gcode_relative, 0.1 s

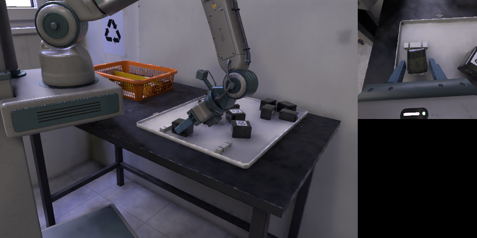R 321 -227 32, -24 66 -71, 94 34 0, 55. Base. Camera -158 -853 379, 54 75 -38, 82 -58 3

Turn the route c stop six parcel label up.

G91 G1 X0.0 Y0.0 Z0.0 A0.0 B0.0 C0.0 S38.6
